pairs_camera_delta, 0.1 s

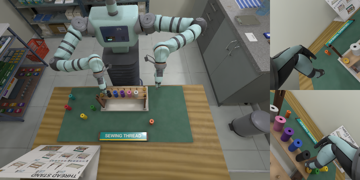R -193 4 818, 5 47 88, 17 86 -48, 33, tips 13 8 104, 12 71 106, 6 36 62. L 131 -32 745, 5 47 88, 1 -88 47, 25, tips 13 -13 104, 12 -66 105, 5 -36 62. Base. Camera 913, -5 -48 -88

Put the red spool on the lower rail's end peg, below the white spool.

R: position x=-25 y=-12 z=-30 rotation rx=+0.0 ry=-0.3 rz=-0.4 grip=+2 thumb thumb_x=+0 thumb_y=-1 thumb_z=+0 index index_x=+0 index_y=+1 index_z=+0 middle middle_x=+0 middle_y=+0 middle_z=+0 | L: position x=+0 y=+0 z=+0 grip=+1 thumb thumb_x=+0 thumb_y=+0 thumb_z=+0 index index_x=+0 index_y=+1 index_z=+0 middle middle_x=+0 middle_y=+0 middle_z=+0 | base forward=+0 left=+0 turn_left=+0.0
